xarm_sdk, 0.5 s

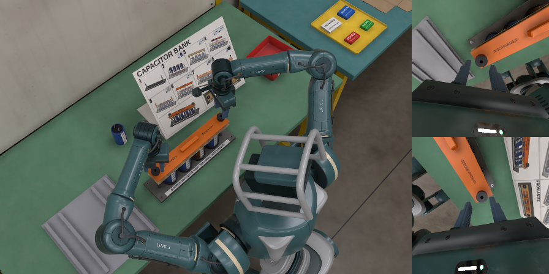R 399 -140 181, -1 0 -100, 97 -26 -1, 40. L 397 171 166, 0 2 -100, -68 -74 -1, 42. Base. Camera -191 476 1394, 39 -35 -85, -69 -72 -1
right.set_servo_cartesian([399.5, -140.3, 180.9, -179.5, 0.3, 75.1])
right.set_gripper_position(312)
left.set_servo_cartesian([397.3, 171.2, 165.7, -179.2, 0.9, -42.6])
left.set_gripper_position(325)
base.move(0.0, 0.0, 0.0)

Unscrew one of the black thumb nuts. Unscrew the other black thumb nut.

right.set_servo_cartesian([399.3, -141.7, 163.4, -179.5, 0.3, 71.4])
left.set_servo_cartesian([397.2, 171.3, 164.3, -179.2, 0.8, -42.6])
base.move(-0.2, -0.2, 0.0)
